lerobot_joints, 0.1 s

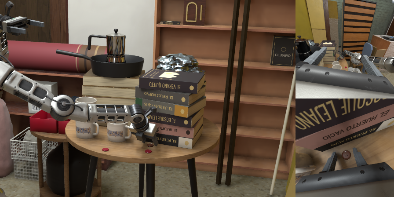R joints 49 35 -13 34 -118 58 -52, 632 -459 20, 59 22 -78, 34 -94 0, 50. L joints 63 25 -24 141 -114 70 21, 327 -10 481, 41 -91 -7, -90 -39 -17, 110. Torso joints 388. Camera -441 -1627 652, 65 72 -27, 75 -66 3
{"right_j1.pos": 48.7, "right_j2.pos": 34.9, "right_j3.pos": -13.2, "right_j4.pos": 34.2, "right_j5.pos": -117.6, "right_j6.pos": 57.8, "right_j7.pos": -51.6, "right_grip.pos": 45, "left_j1.pos": 63.2, "left_j2.pos": 25.1, "left_j3.pos": -24.0, "left_j4.pos": 141.2, "left_j5.pos": -114.2, "left_j6.pos": 69.9, "left_j7.pos": 20.9, "left_grip.pos": 100, "t1.pos": 387.7}

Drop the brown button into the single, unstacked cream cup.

{"right_j1.pos": 49.0, "right_j2.pos": 34.4, "right_j3.pos": -13.1, "right_j4.pos": 32.4, "right_j5.pos": -117.2, "right_j6.pos": 56.5, "right_j7.pos": -53.2, "right_grip.pos": 45, "left_j1.pos": 63.2, "left_j2.pos": 25.1, "left_j3.pos": -24.0, "left_j4.pos": 141.2, "left_j5.pos": -114.2, "left_j6.pos": 69.9, "left_j7.pos": 20.9, "left_grip.pos": 100, "t1.pos": 387.7}
